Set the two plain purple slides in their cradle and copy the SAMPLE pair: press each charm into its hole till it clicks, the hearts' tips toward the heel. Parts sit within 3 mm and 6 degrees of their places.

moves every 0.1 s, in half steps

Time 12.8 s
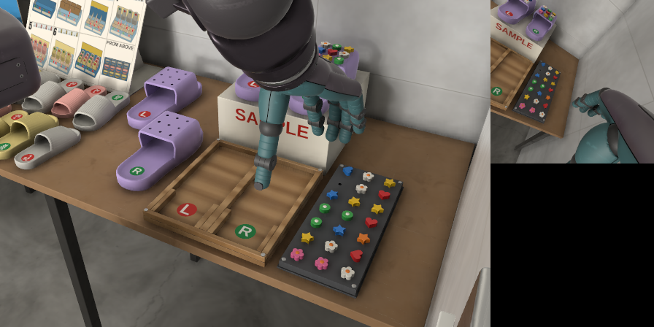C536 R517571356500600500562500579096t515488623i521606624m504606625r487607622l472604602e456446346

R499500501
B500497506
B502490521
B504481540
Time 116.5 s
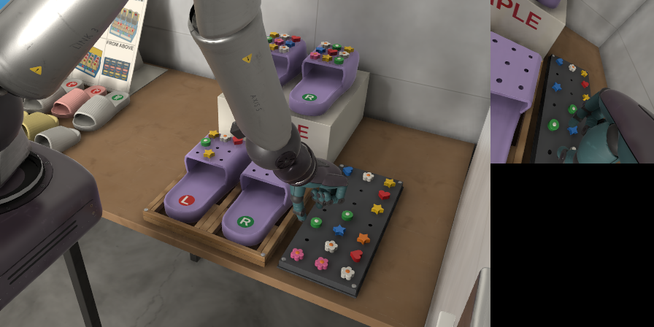C536 R535643412502600502574497567017t515524625i515570626m506543574r490540566l479539559e491514358

R554550449e529566437
R532546470e525552465
R513532488e517532486
Re510516499
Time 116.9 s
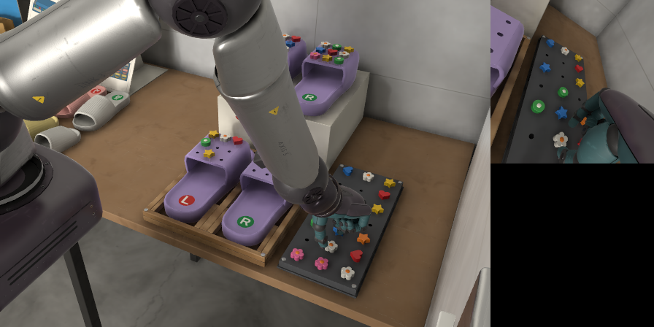C536 R542651406502600503574497567017t515524625i515570626m506543574r490540566l479539559e495524350

hold
hold
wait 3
R496498501
hold
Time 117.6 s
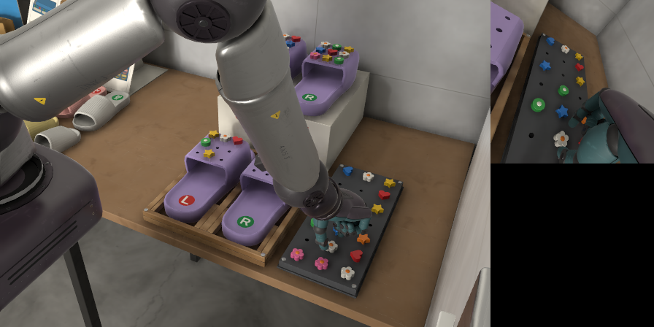C536 R542652406503600503574496567017t515524625i515570626m506543574r490540566l479539559e495524350

hold
hold
hold
R499504499
R499510499
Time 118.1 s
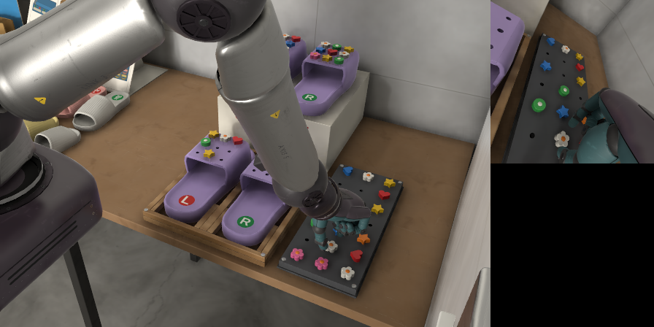C536 R542652406503600503574496567017t515524625i515570626m506543574r490540566l479539559e496524350

R499514499
R499514501
R499510501
R497508500
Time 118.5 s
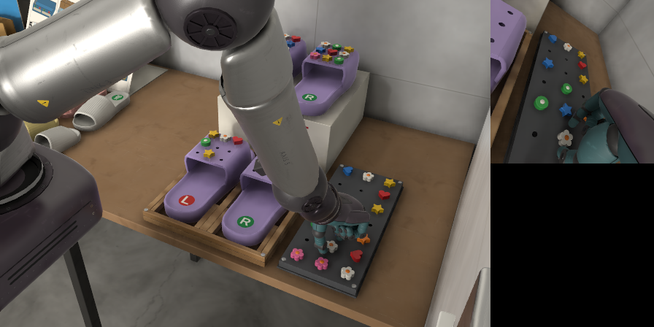C536 R542655406503600503574496567017t515524625i515570626m506543574r490540566l479539559e497526351

R499504499
hold
R499500499
Rt500505500i501492500
hold
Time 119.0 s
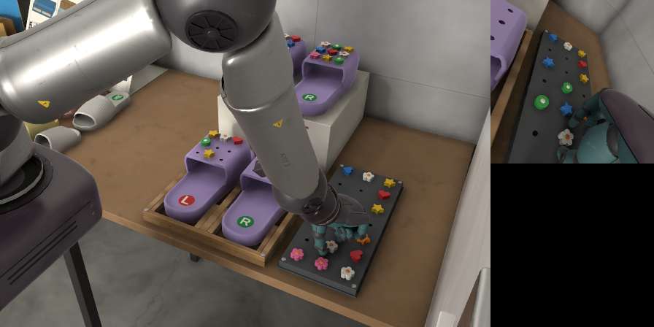C536 R542655406503600503574496567016t515525625i515569626m506543574r490540566l479539559e497527351

Rt500505500i501492500
Rt500505500i501492500
Rt500502499i500496499
Rt500505499i500494498m500500498r500500498l500500499
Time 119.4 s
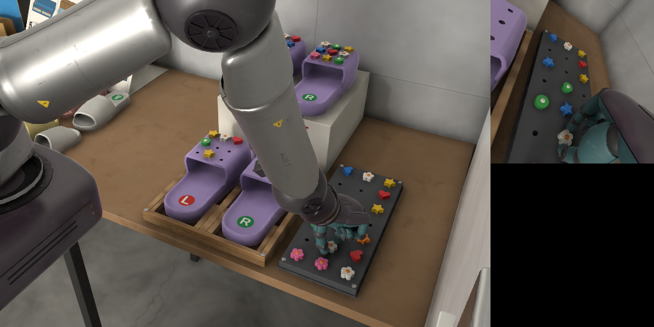C536 R542655406503600502575496567009t515528625i516562627m506543574r490540566l479539559e497527351

Rm500500497r500500497l500500498
Rl500500497
Rm500500497r500500497
hold
Rm500500497r499501498l500501499
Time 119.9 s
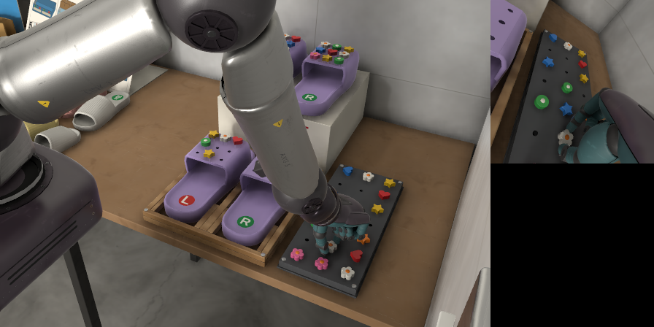C536 R542655406502600502574496567009t515528625i515561626m507543570r490540562l479539556e497527351

hold
hold
R497492500
R497486500
R497478500
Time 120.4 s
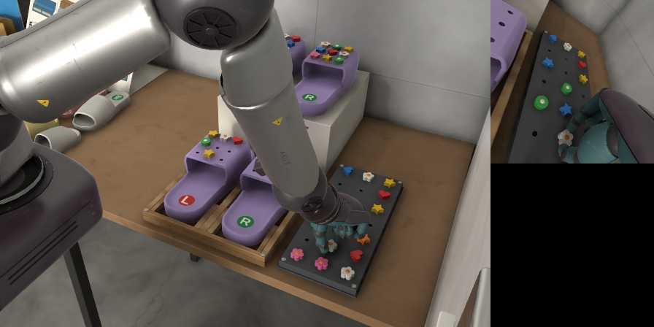C536 R542654406502600502574497567009t515528625i515561626m507543569r490541561l478540556e497526351

R500474500
R500462500
R499446501
R496420501
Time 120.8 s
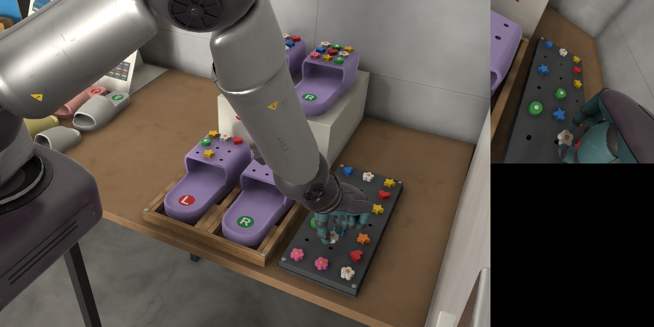C536 R542649406503600502574496567009t515528625i515561626m507543569r490541561l478540556e494522350

R493400504
R472396523
R446406545
R420436569
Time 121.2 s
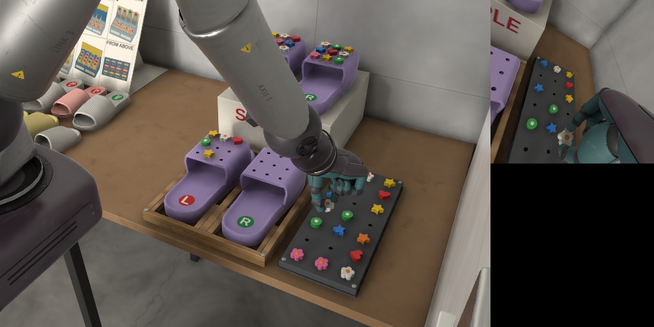C536 R537631410503600503575496567009t515528625i515561626m507543569r490541561l478540556e484509352

R404462584
R396484591500498500500
R395494593
R394498591
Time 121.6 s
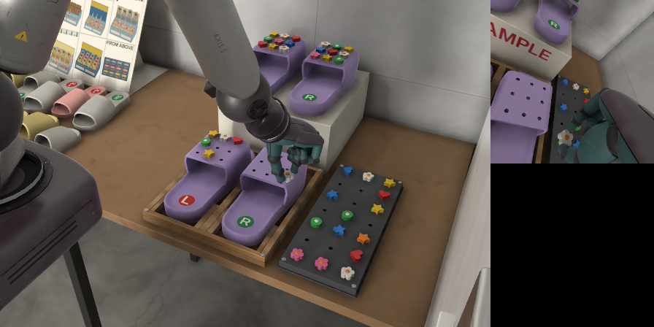C536 R521628425503600503574496567009t515528625i515561626m507543569r490541561l478540556e477499370

R394500591
R394498591e449480613
R395498593e445484606
R399498589
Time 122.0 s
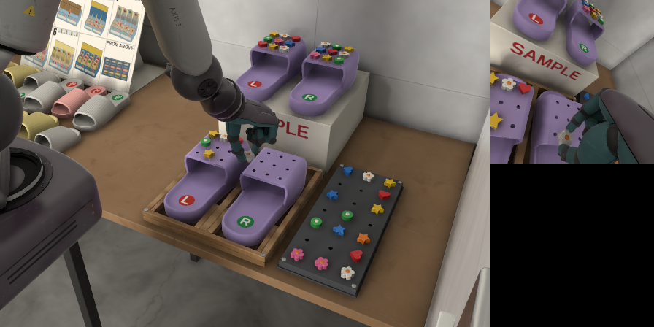C536 R503628441503600503574496567009t515528625i515561626m507543569r490541561l478540556e470496390

R407502579
R432512559
R456522535
R478522515499498501500
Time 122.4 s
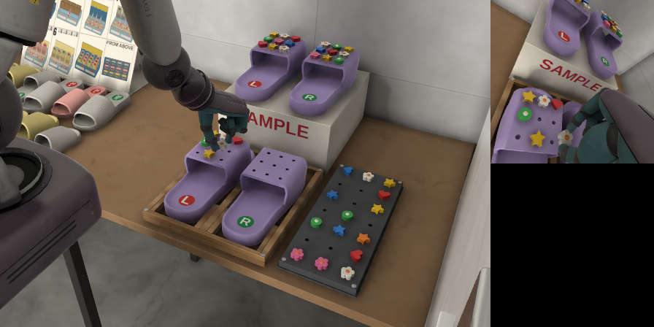C536 R492631450503600502574496567009t515528625i515561626m507543569r490541561l478540556e463496402

hold
hold
R499500499500500500500
hold
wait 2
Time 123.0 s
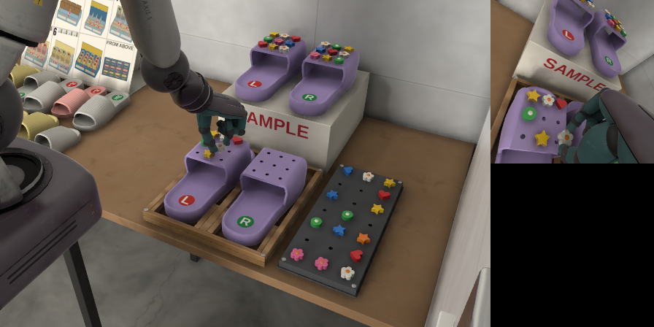C536 R492632451502600502574497568009t515528625i515561626m507543569r490541561l478540556e464497404

hold
hold
R500498497
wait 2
R503506497
R503512497
R503516497500502500500
R500516497
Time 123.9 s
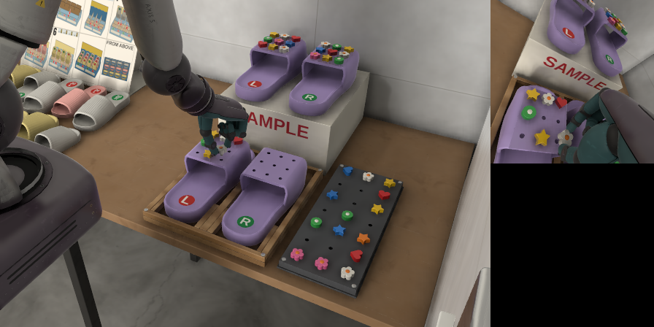C536 R492633451502600502574497568009t515528625i515561626m507543569r490541561l478540556e465498405

R500516497
R499514499501500499500
R499514499
R499512499
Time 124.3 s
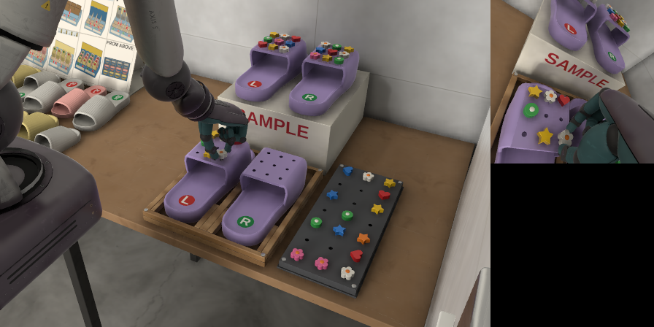C536 R492636451503600502574497567009t515528625i515561626m507543569r490541561l478540556e468500406

R500512497
R501508499
R500506497
hold
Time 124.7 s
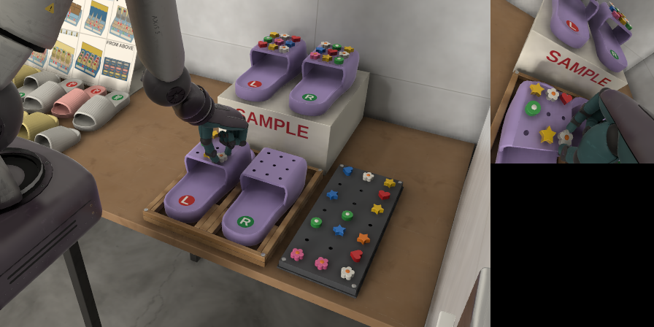C536 R492638451503600502574496567009t515528625i515561626m507543569r490541561l478540556e469502407

R499500499
hold
hold
Rt500503499i500498499
Rt501500500i500499500
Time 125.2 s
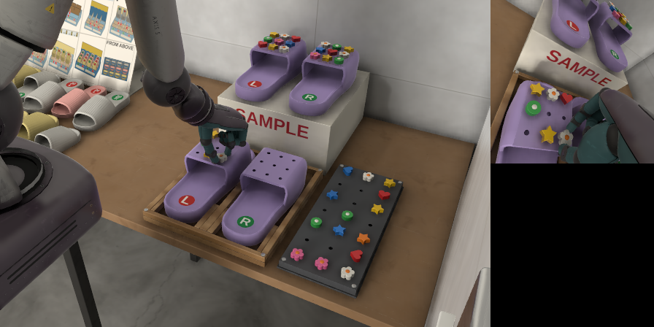C536 R492638451503600502574496567009t515528625i515561626m507543569r490541561l478540556e469502407

Rt500498500i500502500
Rt500496500i499504500
Rt500493500i500509500m500500501r500500501l500500501
Rt500496500i500508500m500500502r500500502l500500502
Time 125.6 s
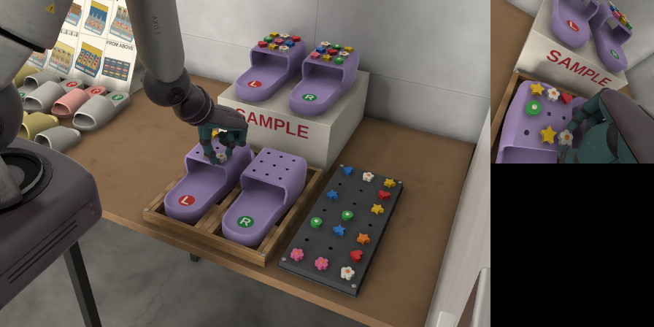C536 R492638451503600502574496567015t515524625i515565626m507543569r490541561l478540556e469502407

Rt500499500i500504500
Rt500502500m500500502r500500502l500500502
Rm500500502r500500502
Rm500500502r500500502
Rm500500502r500500502
Rm500500502l501499501
hold
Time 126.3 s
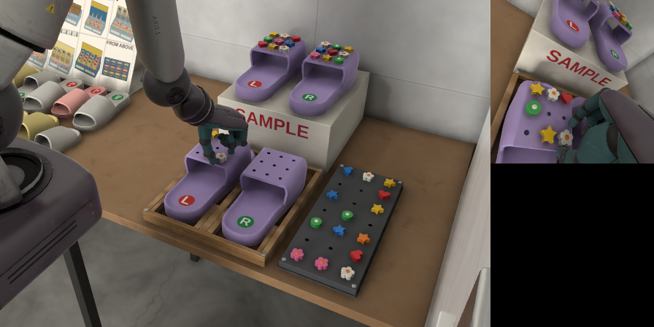C536 R492638451503600502574496567018t515524625i515570626m507543574r490541566l479539559e469502407

hold
R500492497
R501484499
R501470499
R506462497
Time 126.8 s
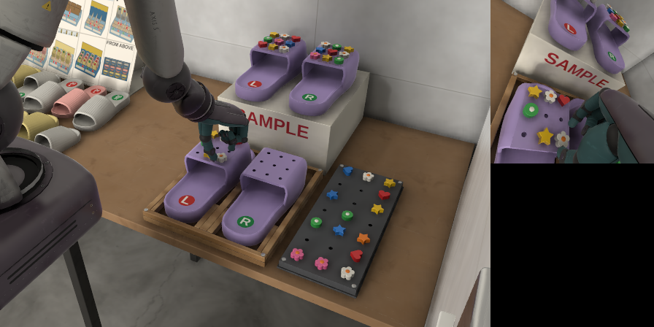C536 R493635451503600502574496567018t515524625i515570626m507543574r490541566l479539559e468500406

R531464493
R564472487
R601484482500498500500
R621492480
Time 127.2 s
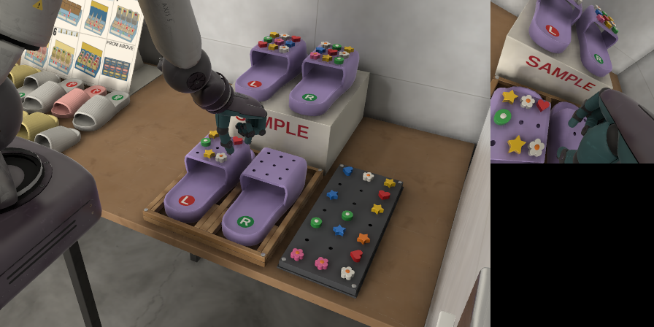C536 R503631449503600502574496568018t515524625i515570626m507543574r490541566l479539559e467498401

R631498476
R632502475500498500500
R632510475
R630522475
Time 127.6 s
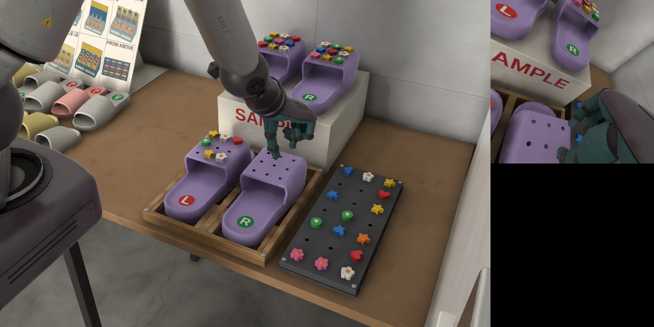C536 R525632445503600502573497568018t515524625i515570626m507543574r490541566l479539559e478502392

R621544477500498500500
R610564480
R591578483
R573582487
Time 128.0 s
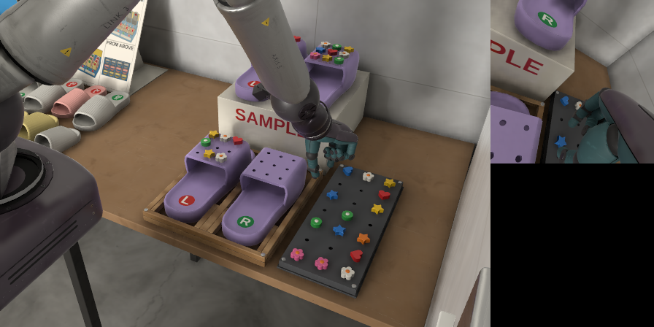C536 R544642442502600502572497569018t515524625i515570626m507543574r490541566l479539559e492515385

R548572490501500499500
R527560494
R510536496
hold
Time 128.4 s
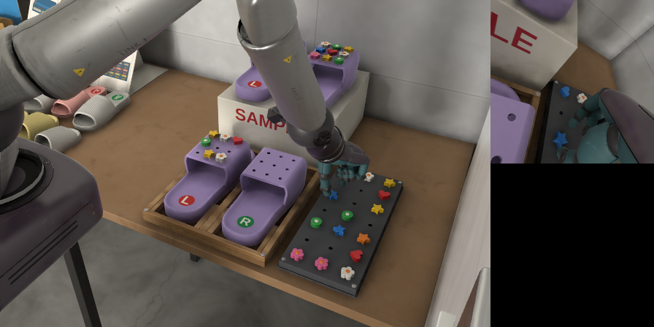C536 R549652441502600502572497569018t515524625i515570626m507543574r490541566l479539559e499526383

hold
hold
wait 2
R496498501
hold
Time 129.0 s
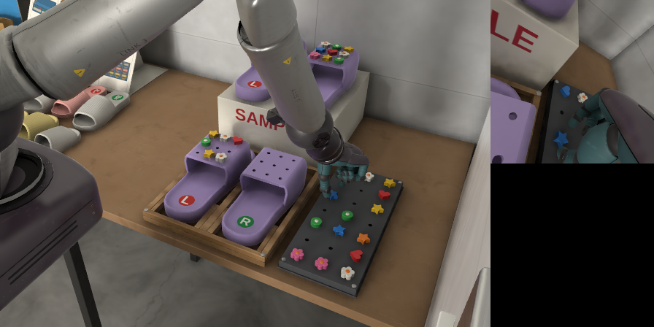C536 R549652441503600502572497569018t515524625i515570626m507543574r490541566l479539559e499526383

hold
hold
R497504500
R497508500
R497512500
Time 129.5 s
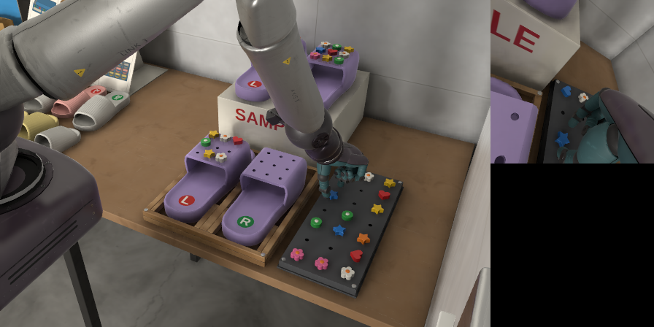C536 R548653442503600502572497569018t515524625i515570626m507543574r490541566l479539559e500527384

R497514500
R499512499
R499508499
hold
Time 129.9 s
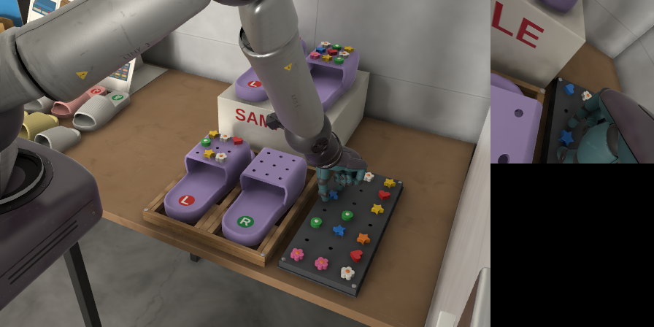C536 R548655442502600502572497569018t515524625i515570626m507543574r490541566l479539559e500529384

R499500499
Rt500506500i500493500
hold
Rt500507500i500493500
Rt500506500i501493500
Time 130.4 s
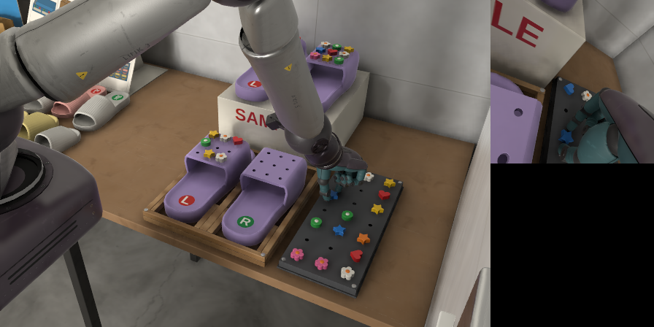C536 R548655442502600502572497569011t515528625i515564626m507543574r490541566l479539559e501529384

Rt500504499i500497499
Rt500506498i501494498m499500499r500500499
Rm500500497r500500497l500500498
Rt500507498i501493498
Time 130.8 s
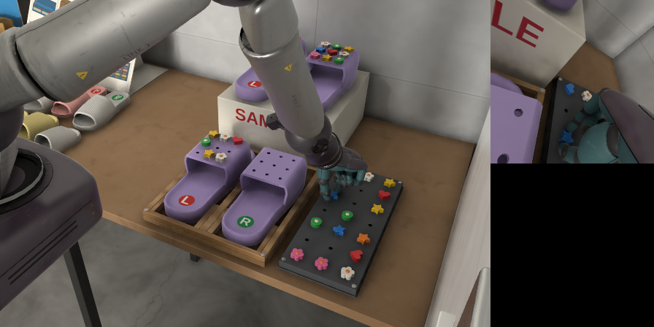C536 R548655442502600502572497569009t515529625i515562626m506543573r490541566l479539559e501529384

Ri501494499m500500497r500500497l501500497
Rt501507499m500500497r500501497l501501498
hold
hold
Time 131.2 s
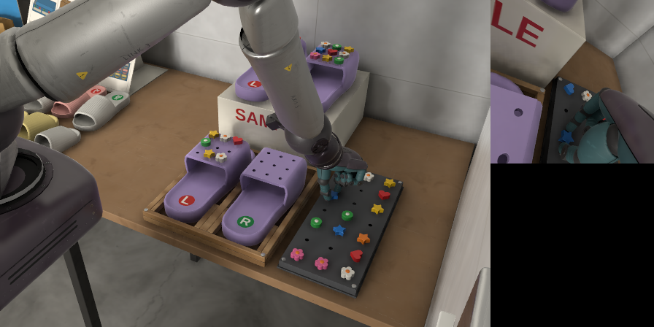C536 R548655442502600502572497569008t515529625i516562626m507544569r490541561l479540556e501529384

hold
R497492500
R497486500
R497478500
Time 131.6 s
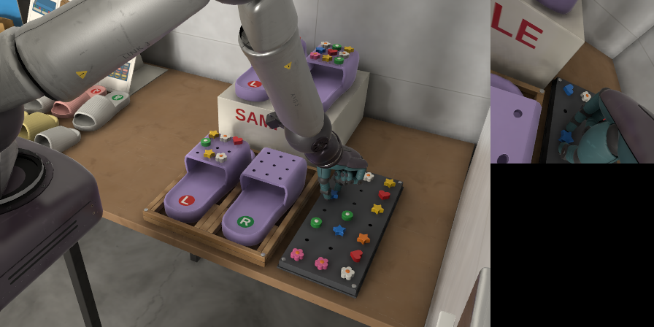C536 R548654442502600502572497569008t515530625i516562626m507543569r490541561l479540556e500528384

R497472500
R493460501500502500500
R484444504500506500500
R466420510500516500500
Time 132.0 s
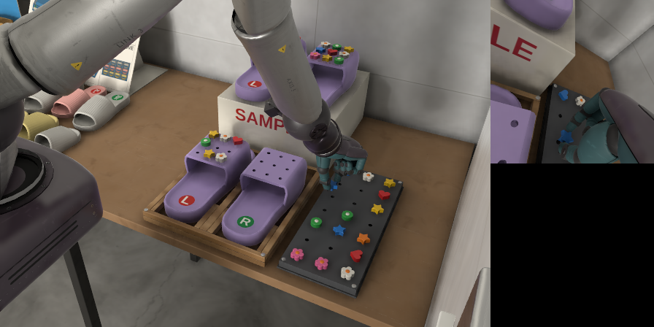C536 R547647442503600502573497568008t515530625i516562626m507543569r490541561l479540556e497523385

R441406516500528500500
R416404527500538500500
R396414532500544500500e347404629
R378434537499546499500e339426629
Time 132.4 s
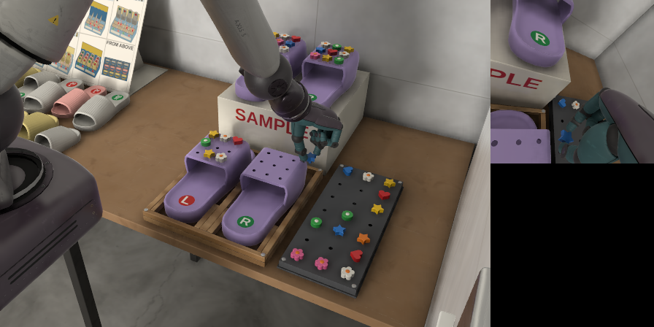C536 R533633447503600502586497551008t515530625i516562626m507543569r490541561l479540556e479507400

R370454539499546499500e337448619
R364476539499544499500e344468608
R366490538500544500500e348486598
R370496537500540500500e366494576
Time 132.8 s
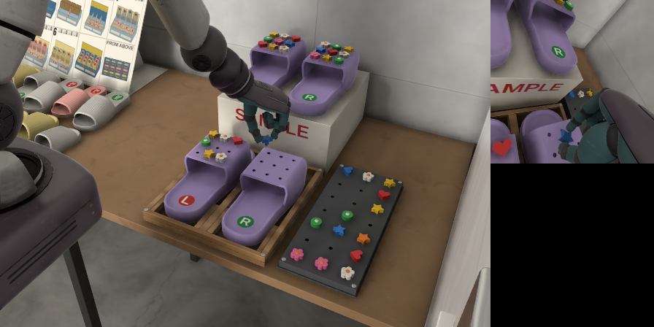C536 R512628454503600502596496528008t515530625i516562626m507543569r490541561l479540556e454499418

R376502534499538501500e389498554
R403512525497528500500
R434526515497520500500
R466526504
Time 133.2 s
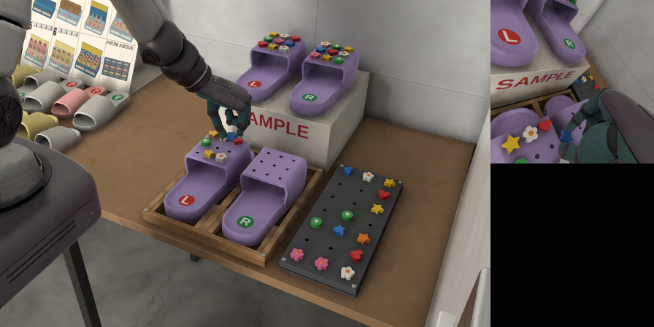C536 R497630458504600501599496513008t515530625i516562626m507543569r490541561l479540556e440500425

hold
hold
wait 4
R503500497
hold
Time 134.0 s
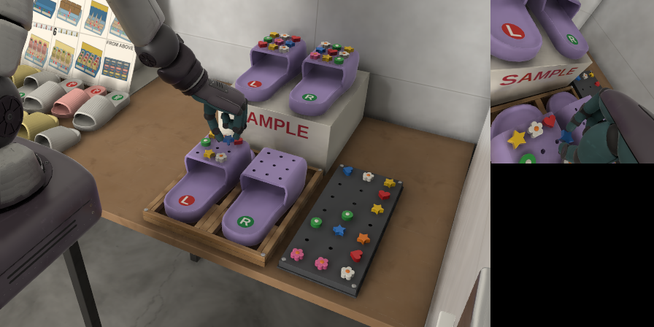C536 R495632458504600500599496511008t515530625i516562626m507543569r490541561l479540556e439501427

hold
hold
R502504496
R502510496500498500500
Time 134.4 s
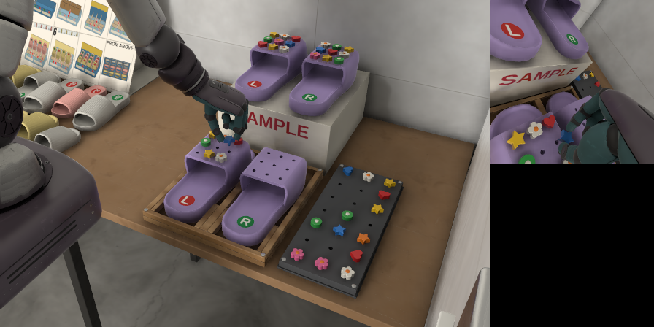C536 R496632458504600500599496512008t515530625i516562626m507543569r490541561l479540556e439501427

R502514496
R500516497
R500516497
R500514497t502506498l500500499
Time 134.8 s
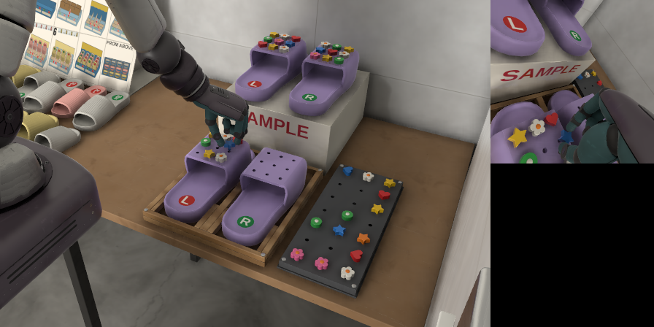C536 R496635458504600500599496512008t515530625i516562626m507543569r490541561l479540556e440503429

R500514497
R501512499
R501512499
R501510499
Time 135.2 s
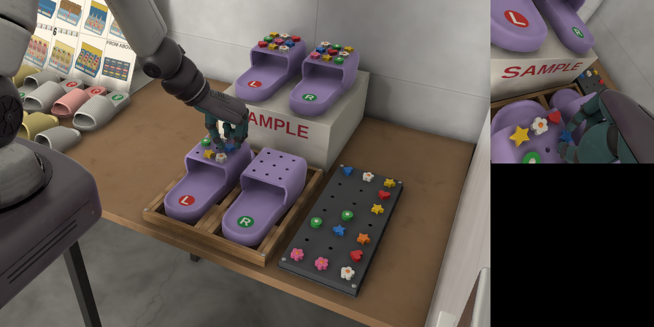C536 R496637458504600500599496512008t517530624i516562626m507543569r490541561l479540555e441505431

hold
hold
hold
Rt500504499i500495498
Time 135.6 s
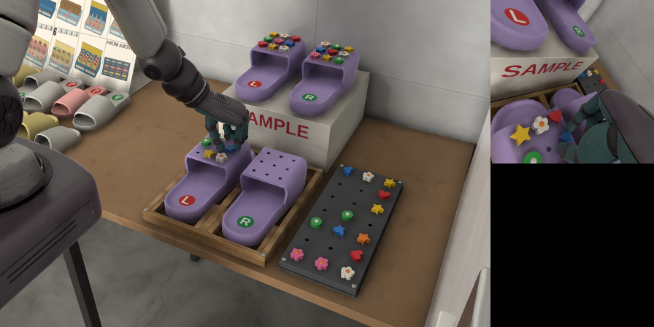C536 R496638458504600500599496512008t517530624i516562626m507543569r490541561l479540555e441505432

Rt500501500i500498500
Rt500499500i500501500
Rt500497500i500504500
Rt500496500i500505500
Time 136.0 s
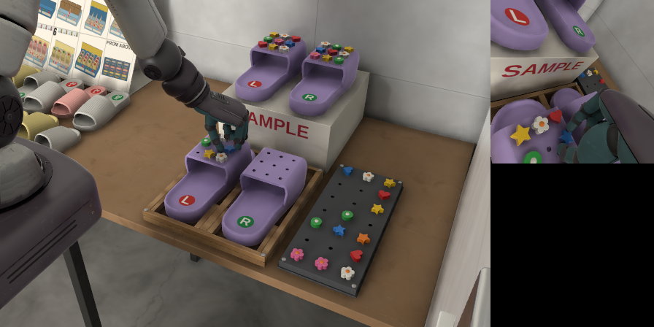C536 R496638458504600500599496512012t516527625i515564626m507543569r490541561l479540555e441505432

hold
Rt499500500i500504500m500500502r500500502l500500502
Ri499501500
Ri499500499m500499503
Ri500499499m500500502r500500502l500500502
Rm500500502r500500502
Rm500500502r500500502
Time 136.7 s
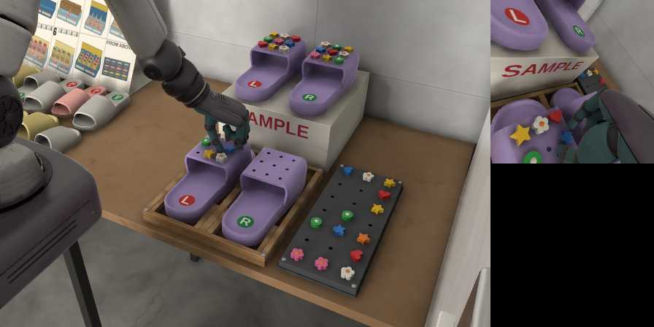C536 R496638458504600500599496512014t515526625i515567625m507543572r490541564l478540558e441505432

Rm500500502
Rr500499501l501499501
Rr500499501
R500496497
R500488497
R500476497
